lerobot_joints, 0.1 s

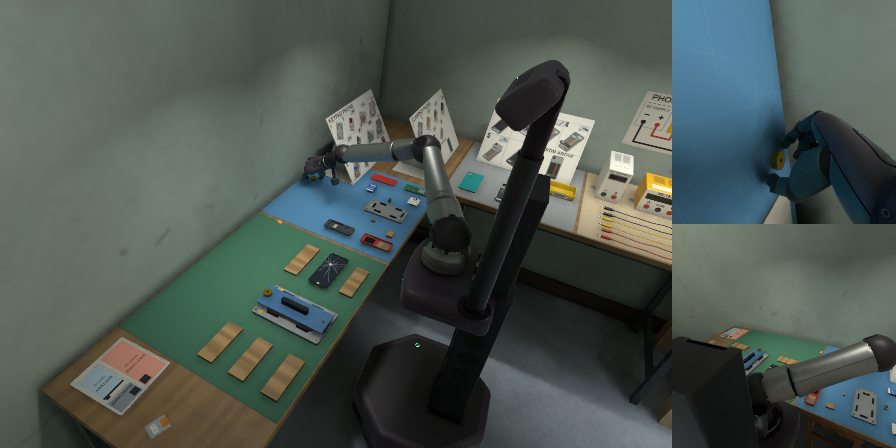R joints 61 73 55 63 -66 19 -38, 695 -394 16, 24 -52 -82, 91 42 0, 25, tips 15 19 124, 15 74 125, 7 44 74, -10 40 66, -21 39 59. Torso joints 610. Base. Camera 15 1042 1012, 29 -73 -62, -91 -40 5
{"j1.pos": 60.7, "j2.pos": 73.4, "j3.pos": 54.7, "j4.pos": 63.4, "j5.pos": -66.2, "j6.pos": 19.4, "j7.pos": -38.5, "grip.pos": 26, "thumb_x.pos": 15.1, "thumb_y.pos": 19.5, "thumb_z.pos": 123.9, "index_x.pos": 14.9, "index_y.pos": 74.4, "index_z.pos": 125.2, "middle_x.pos": 6.6, "middle_y.pos": 43.6, "middle_z.pos": 74.2, "ring_x.pos": -9.8, "ring_y.pos": 40.2, "ring_z.pos": 65.8, "little_x.pos": -21.4, "little_y.pos": 39.3, "little_z.pos": 59.3, "t1.pos": 610.5, "forward.pos": 0.0, "left.pos": 0.0, "turn_left.pos": 0.0}

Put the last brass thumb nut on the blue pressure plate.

{"j1.pos": 60.6, "j2.pos": 73.3, "j3.pos": 54.6, "j4.pos": 63.5, "j5.pos": -66.3, "j6.pos": 19.3, "j7.pos": -38.4, "grip.pos": 24, "thumb_x.pos": 15.2, "thumb_y.pos": 21.5, "thumb_z.pos": 123.9, "index_x.pos": 14.9, "index_y.pos": 72.4, "index_z.pos": 125.2, "middle_x.pos": 6.2, "middle_y.pos": 43.4, "middle_z.pos": 73.8, "ring_x.pos": -9.9, "ring_y.pos": 40.4, "ring_z.pos": 65.5, "little_x.pos": -20.8, "little_y.pos": 39.5, "little_z.pos": 59.4, "t1.pos": 610.5, "forward.pos": -0.1, "left.pos": 0.1, "turn_left.pos": 0.0}
